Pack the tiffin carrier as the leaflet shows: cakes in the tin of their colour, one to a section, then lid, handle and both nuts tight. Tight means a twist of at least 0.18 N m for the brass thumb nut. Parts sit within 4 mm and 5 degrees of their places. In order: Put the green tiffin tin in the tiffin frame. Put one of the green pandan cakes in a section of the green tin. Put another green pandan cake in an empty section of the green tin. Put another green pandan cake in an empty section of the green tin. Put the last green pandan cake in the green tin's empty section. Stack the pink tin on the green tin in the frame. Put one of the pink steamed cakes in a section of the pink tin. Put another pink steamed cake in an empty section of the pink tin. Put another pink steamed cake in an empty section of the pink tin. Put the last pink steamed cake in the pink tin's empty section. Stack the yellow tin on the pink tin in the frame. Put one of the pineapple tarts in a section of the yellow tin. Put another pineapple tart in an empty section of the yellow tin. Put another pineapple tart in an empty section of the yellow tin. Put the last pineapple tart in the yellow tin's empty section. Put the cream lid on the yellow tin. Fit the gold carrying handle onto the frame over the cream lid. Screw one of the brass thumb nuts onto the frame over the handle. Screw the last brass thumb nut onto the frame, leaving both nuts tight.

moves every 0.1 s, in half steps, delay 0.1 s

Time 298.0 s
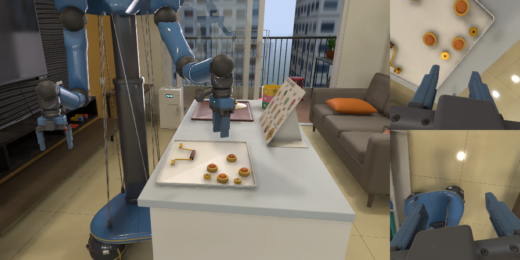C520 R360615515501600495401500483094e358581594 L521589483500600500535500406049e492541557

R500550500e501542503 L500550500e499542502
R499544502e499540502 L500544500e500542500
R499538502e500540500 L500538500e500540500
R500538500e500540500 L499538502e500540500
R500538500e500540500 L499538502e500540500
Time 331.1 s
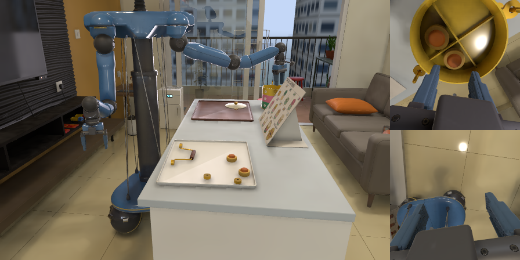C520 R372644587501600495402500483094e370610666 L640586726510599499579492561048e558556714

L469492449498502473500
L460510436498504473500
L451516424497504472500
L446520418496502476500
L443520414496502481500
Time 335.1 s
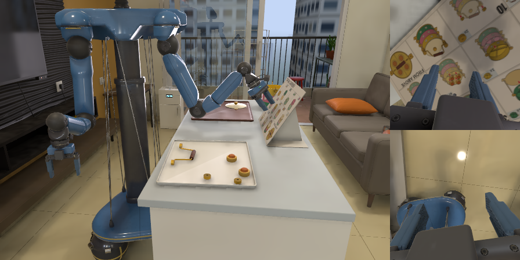C520 R362645517501600495402500482094e360610596 L595597607558581490569458558051e503603623

hold
hold
hold
hold
hold
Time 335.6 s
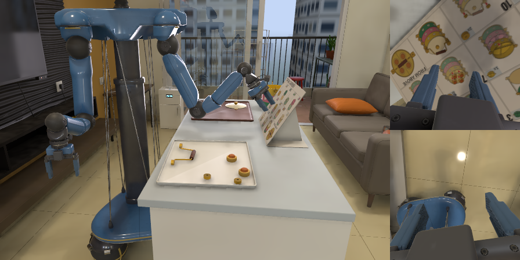C520 R362644516501600495402500482094e360610595 L595597607558581490569458558051e503603622

hold
L494502487501500503500
L488506474502502504500
L478510448503504507500
L467514425502506511500
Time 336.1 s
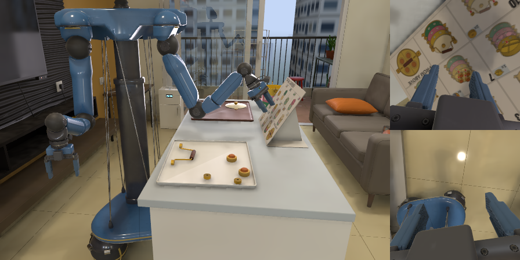C520 R362644516501600495402500482094e360610595 L592598600555583490571459557051e503603620

L462518407505508515500
L459518400505508515500
L458518399505508515500
L456520398505510515500
L457520397503510514500
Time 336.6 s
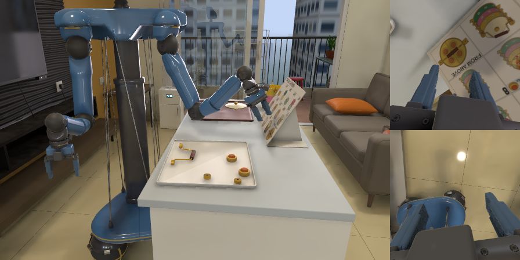C520 R362644516501600495402500482094e360610595 L581603573543590491581467549051e502602609

L458518399503508514500
L458518399501508513500
L459518398501508513500
L459520398501510513500
L456518398503510514500
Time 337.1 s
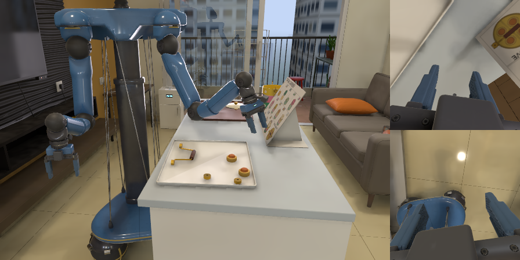C520 R362644516501600495402500482094e360610595 L569609546531595491588475541051e501598596

L455518400504508517500
L457518401505508518500
L458518399507508519500
L458518399507510519500
L457516401505510518500
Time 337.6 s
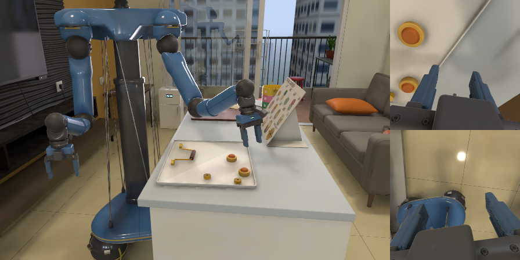C520 R362644516501600495402500482094e360610595 L556614518514599496594488533051e503587579

L455516403504508517500
L459514408503508514500
L466514416503506514500
L477508440501504510500
L485504464500504504500
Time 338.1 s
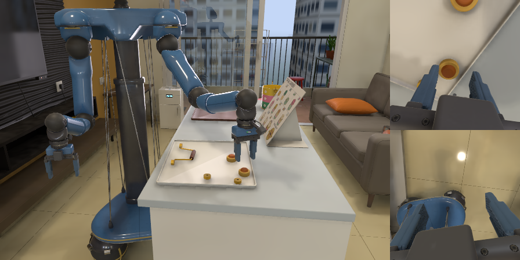C520 R362645516501600495402500482094e360610595 L545618495501600500596499526051e504570563

L495502485499502502500
hold
hold
hold
L503510499
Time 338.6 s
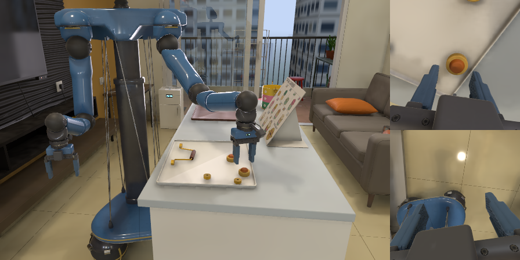C520 R362644516501600495402500482094e360610595 L544619493500600500597500526051e504569562

L504520500
L506534502
L504544500500500500497
L502538501
L500524500
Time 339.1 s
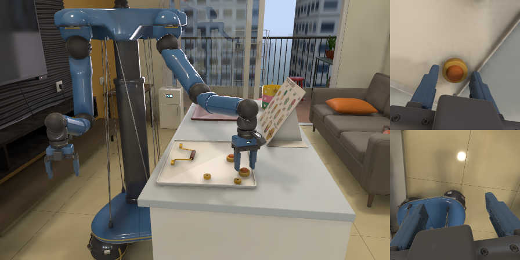C520 R362644516501600495402500482094e360610595 L545628493500600500597500526051e505568562

L499512502
hold
L500500500500500500497
hold
L500500500500500500497
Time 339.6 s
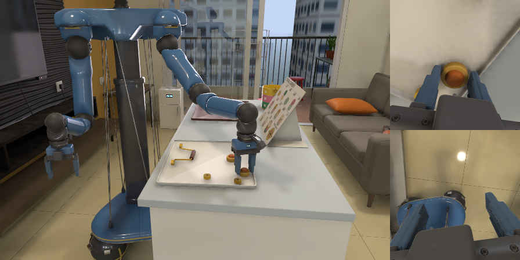C520 R362644516501600495402500482094e360610595 L545629493500600500597500526045e505568562

hold
L499498502500500500497
hold
L500498500500506500500
L501498498500514500497
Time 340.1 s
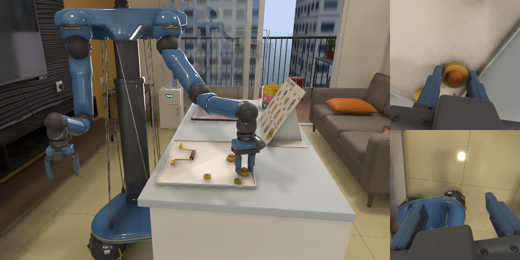C520 R362644516501600495402500482094e360610595 L545629493500600500597500524040e505569562

L500496500500516500500
L500496500500514500500
L500498500500508500497
L500498500500504500500
hold
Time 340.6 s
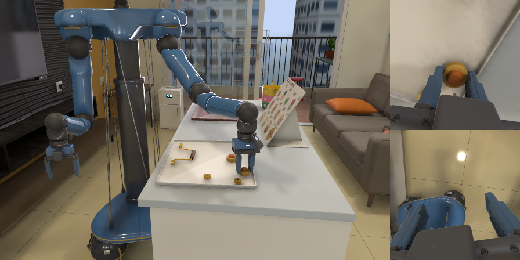C520 R362644516501600495402500482094e360610595 L545629493500600500599500514037e505568562

hold
L500500500500500500497
hold
hold
hold
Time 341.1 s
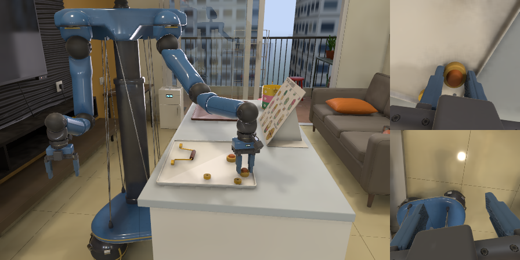C520 R362644516501600495402500482094e360610595 L545629493500600500599500513035e505568562

L499486502
L499468502500500500497
L500446500
L500432500
L500440500
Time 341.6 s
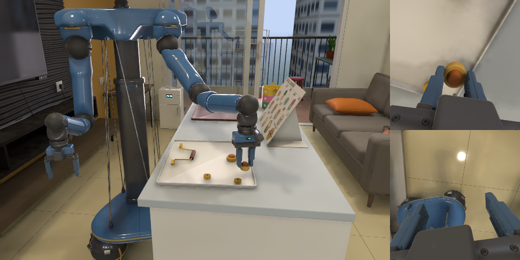C520 R362644516501600495402500482094e360610595 L545618493500600500599500513034e505568562

L500460500
L500480500
hold
hold
B499500500
B493502500
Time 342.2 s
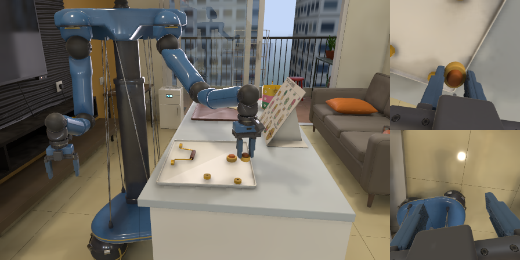C520 R362644516501600495402500482094e360610595 L545613493500600500599500513034e505567561

B481506500
B468511500
B457514500
B449516500
B444518500
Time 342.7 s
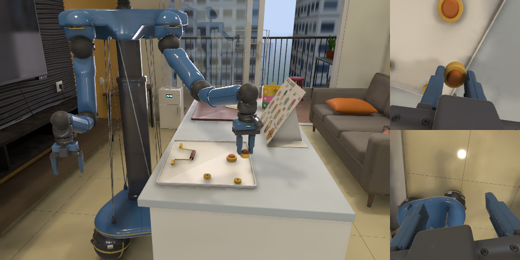C520 R364645532501600495402500482094e362610614 L548613509500600500599500513034e508566580

B443519499
B445518499
B451516500
L500500500 B460513500
B471509500
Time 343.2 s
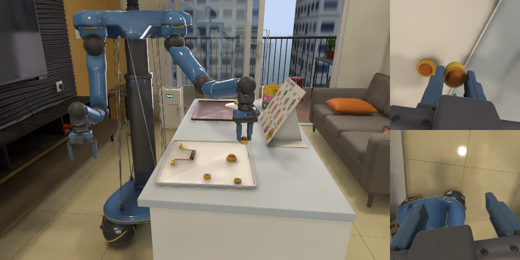C520 R368644563501600495402500483094e366610643 L552613540500600500599500513034e512567610

B483505500
hold
hold
hold
hold
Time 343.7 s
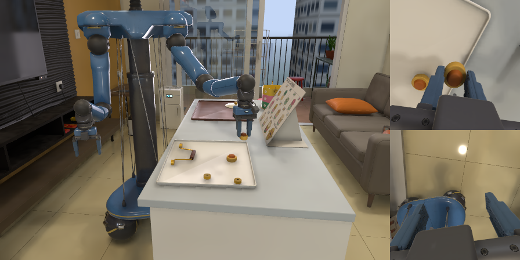C520 R369645569501600495402500483094e367610648 L552613546500600500599500513034e513567614

hold
L506494513492500495500
L513496525483498489500
L520494546481496488500
L530490569484494488500
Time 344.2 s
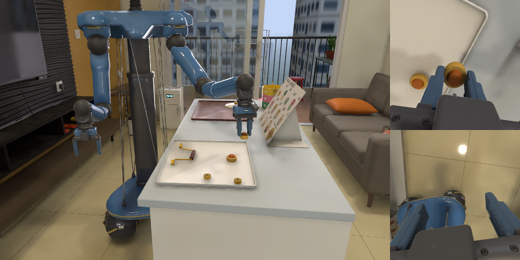C520 R369644569501600495402500483094e367610648 L554612550505600492599496514034e511577622

L536488589486492489500
L539486599489492491500
L538484600492492490500
L539486599493492488500
L541486600493492488500
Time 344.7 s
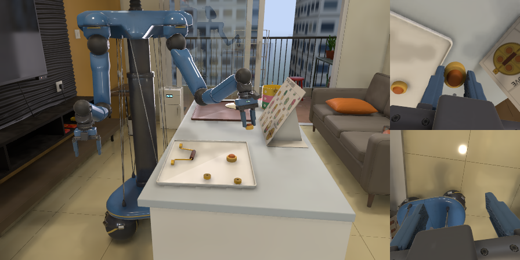C520 R369644569501600495402500483094e367610648 L565608574516597481597488522034e510592640

L540486601494492487500
L540486601496492488500
L540486601496492488500
L541484602497492486500
L540484601500492486500
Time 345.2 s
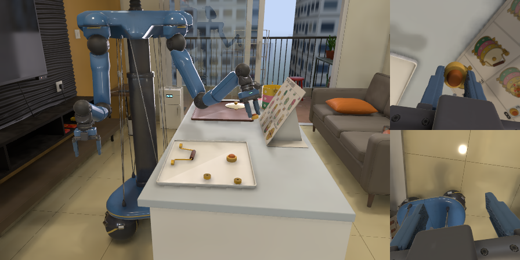C520 R369644569501600495402500483094e367610648 L576604602529593476593478530034e509600655

L540484601500490486500
L540486601501490487500
L541486602503490488500
L540484601505490489500
L539484603506490490500
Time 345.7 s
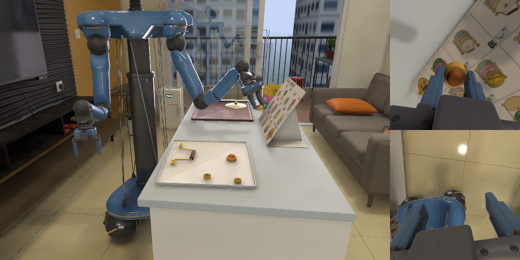C520 R369644569501600495402500483094e367610648 L588600629543588480586467538034e509602666

L537486605508490491500
L537486605510490495500
L536486604509490496500
L536486604508490498500
L536486604509490501500
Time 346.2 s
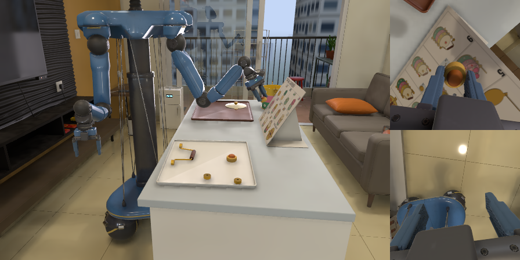C520 R369644569501600495402500483094e367610648 L599597658549587490581459543034e515601675

L535486605510490504500
L535484605508490505500
L534484603508490505500
L534486603507490507500
L534486603506490506500
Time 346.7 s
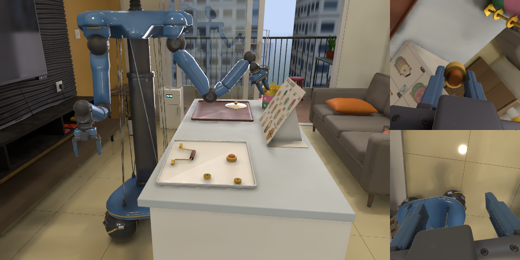C520 R369644569501600495402500483094e367610648 L609593686546589501578459547034e526595685

L533486604505492508500
L531488603503492514500
L530486602501492520500
L531486600499492523500
L529486599498492522500
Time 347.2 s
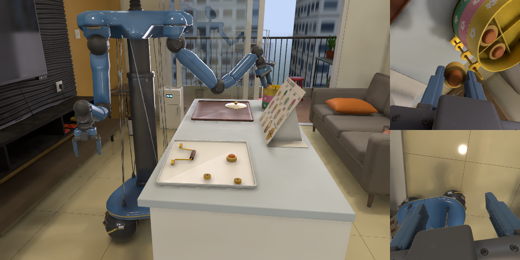C520 R369644569501600495402500483094e367610648 L619589714533594507580469552034e539580698

L529486599496492521500
L529486599496492521500
L525490587495492518500
L521496571494494517500
L515508547494494517500
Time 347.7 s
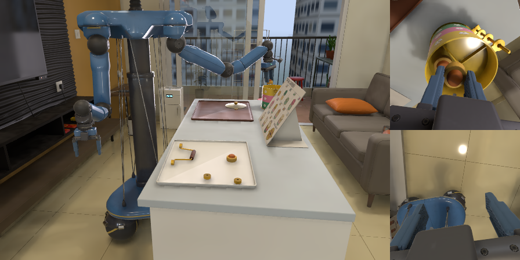C520 R369644569501600495402500483094e367610648 L627587740512599504580488559034e551555712

L505518522494496517500
L500518504496498514500
L500508500498500506500
hold
hold
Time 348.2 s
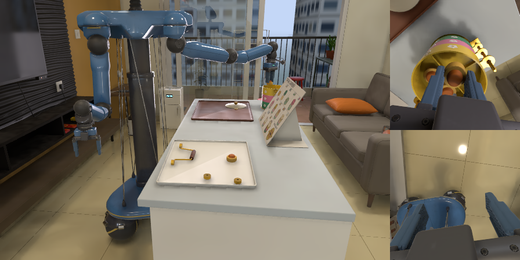C520 R369644569501600495402500483094e367610648 L628590745499600500579500561034e555542715

L499506497
L499516494
L499532494
L498542496
L499544497
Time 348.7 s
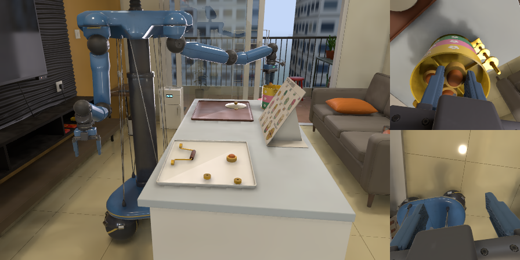C520 R369644569501600495402500483094e367610648 L628595744500600500580500561034e554546714

L500540500
L500528500
L500516500500498500514
L500506500
hold
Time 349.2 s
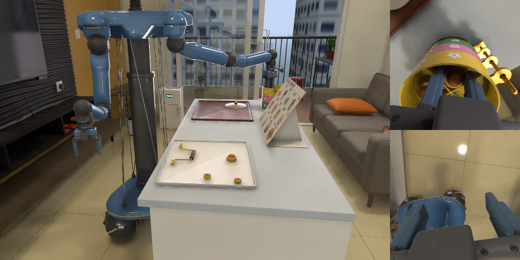C520 R369644569501600495402500483094e367610648 L628603744500600500579500561034e554547714

hold
hold
hold
hold
hold
L500490500
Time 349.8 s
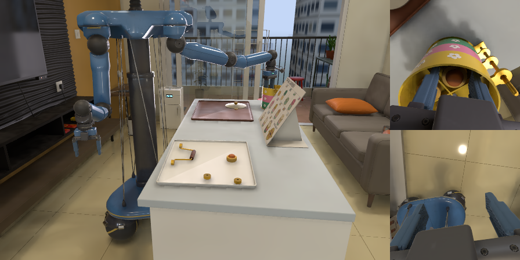C520 R369644569501600495402500483094e367610648 L628603744500600500579500561048e554547714

L500478500
L500460500
L498450499
L500456500
L500470500
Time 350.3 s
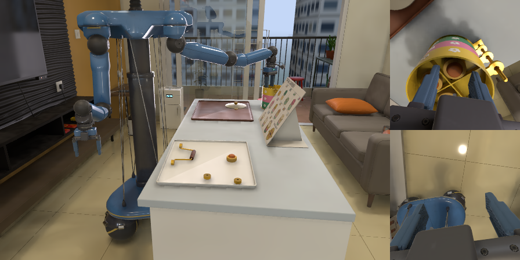C520 R369644569501600495402500483094e367610648 L628595743500600500579500561048e554545714

L500486500
L500496500
hold
hold
B503499500
B511497500
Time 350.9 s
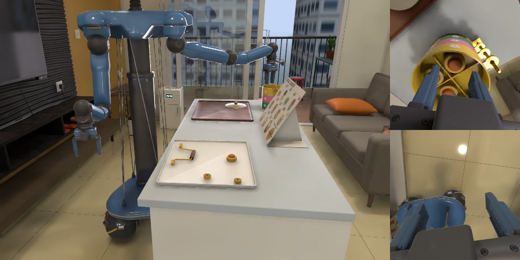C520 R369644569501600495402500483094e367610647 L628592743500600500579500561048e554545714

B521494500
B528491500
B530491500
B526492500
B516495500
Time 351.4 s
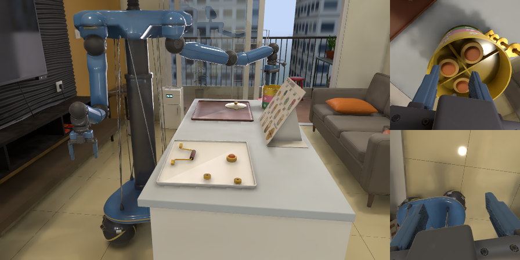C520 R368645555501600495402500483094e365610633 L626591729500600501579500561048e553545700

B506498500
hold
hold
hold
hold
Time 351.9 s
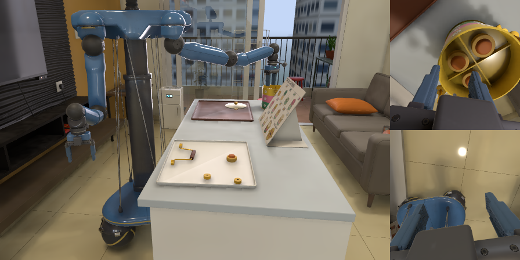C520 R367644554501600495402500483094e365610632 L626592728500600500579500561048e552545698

hold
hold
hold
L502488504504502490500
L504472498507506481500
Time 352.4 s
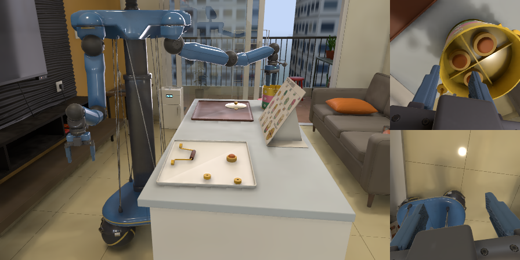C520 R367644553501600495402500483094e365610632 L626591727501600501579499561048e552548698

L496464476508508479500
L488464456510510480500
L480482442510516480500
L477500433510520480500
L470512417508522479500
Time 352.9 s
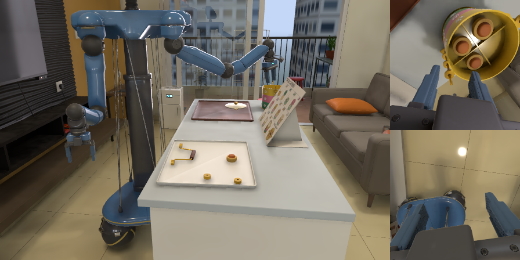C520 R367644553501600495402500483094e365610632 L623584718521597508583478551048e544569690

L467516403508520479500
L464518396507520481500
L464516396506520480500
L461518397504520483500
L461518397501520487500
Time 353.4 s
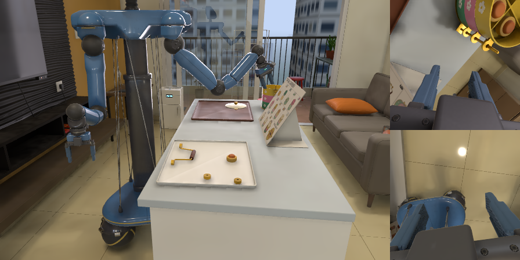C520 R367644553501600495402500483094e365610632 L613588692542590508584458533048e529590675

L463518395500520488500
L461518394500520493500
L461518394500522493500
L461516394498522492500
L460516396497520493500
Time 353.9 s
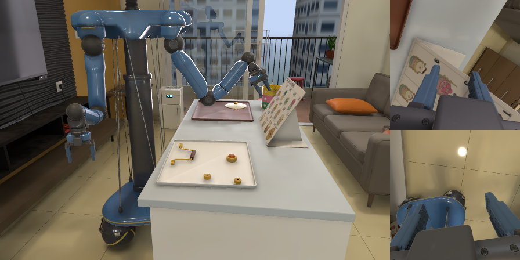C520 R367644553501600495402500483094e365610632 L602593663551586500585449516048e514600664

L460518396496520495500
L460518396497522498500
L458518395496522500500
L457518397496520502500
L457518397497520505500
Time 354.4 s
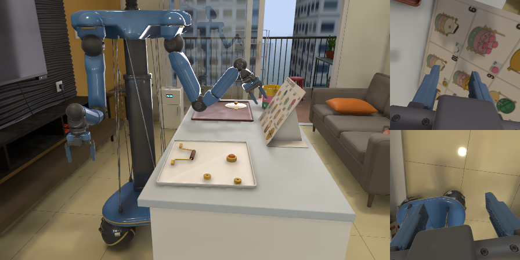C520 R367644553501600495402500483094e365610632 L590598635553584487585447501048e503605656

L457518397497522508500
L457518397497522508500
L455518395499522509500
L454520397500520512500
L456520398501520513500
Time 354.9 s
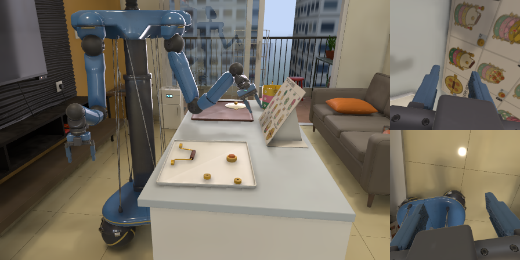C520 R367644553501600495402500483094e365610632 L577603606543587477587453484048e500605648

L456518398504522512500
L453518399504522512500
L453518399506520513500
L455518400507520512500
L455516400507520512500
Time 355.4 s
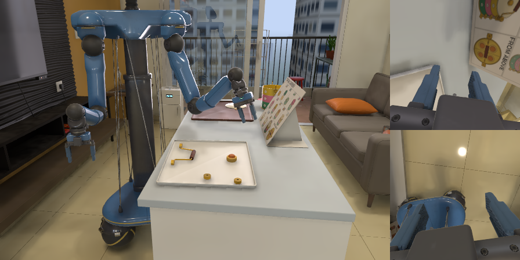C520 R367644553501600495402500483094e365610632 L564609578528593475587465465048e501601636

L454518402508520510500
L455518403508520510500
L457518401508520510500
L457516401509520508500
L455516403512520508500
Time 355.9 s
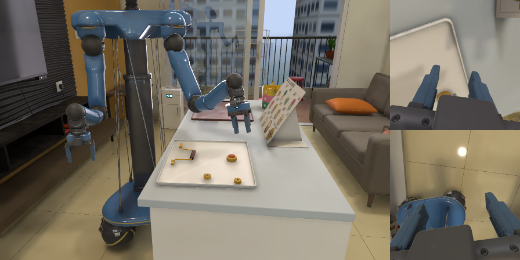C520 R367644553501600495402500483094e365610632 L551614551515597480581477447048e502593619

L455516403513520509500
L458516409515518510500
L464514422517516511500
L475508446517512511500
L484504469517508511500
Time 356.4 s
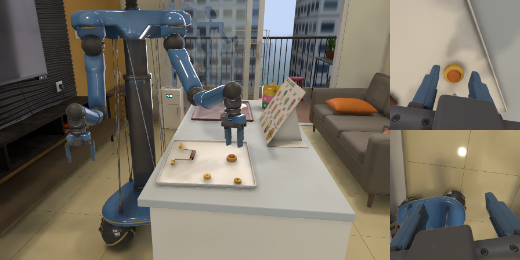C520 R367645553501600495402500483094e365610632 L539618527504600494572493431048e503575600

L493500488510504506500
L499498497
hold
hold
L500510500
